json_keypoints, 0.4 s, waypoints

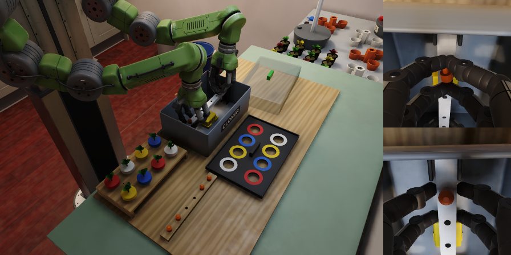R 426 113 85, 0 0 -100, -100 0 0, 19, tips 19 -18 145, 18 18 146, -18 18 146, -18 -18 146. L 429 290 110, 0 -21 -98, 100 0 0, 0, tips 19 3 145, 18 -6 145, -18 -4 146, -18 5 146. Base. Camera 857 -464 774, -43 56 -71, 82 58 -3
{"right": {"points": [426.1, 112.7, 205.4, 445.7, 112.6, 85.4, 406.4, 112.6, 85.4], "thumb": [19.0, -17.6, 145.4], "index": [18.4, 17.8, 146.2], "middle": [-18.4, 17.7, 146.0], "ring": [-18.4, -17.7, 145.9]}, "left": {"points": [428.7, 314.7, 226.9, 438.6, 289.7, 109.5, 418.6, 289.7, 109.5], "thumb": [18.7, 3.1, 145.0], "index": [18.4, -5.7, 145.3], "middle": [-18.4, -4.2, 146.1], "ring": [-18.4, 4.6, 146.4]}, "base": [0.0, 0.0, 0.000]}

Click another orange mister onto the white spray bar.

{"right": {"points": [426.3, 114.2, 223.4, 451.5, 115.5, 103.4, 401.1, 115.4, 103.4], "thumb": [18.5, -23.2, 145.9], "index": [18.4, 23.6, 146.5], "middle": [-18.4, 23.3, 146.5], "ring": [-18.4, -22.7, 146.4]}, "left": {"points": [428.7, 314.7, 228.6, 438.7, 289.9, 111.2, 418.7, 289.9, 111.2], "thumb": [18.5, -21.3, 129.4], "index": [18.4, 29.3, 120.5], "middle": [-18.4, 33.0, 118.4], "ring": [-18.4, -33.2, 118.6]}}
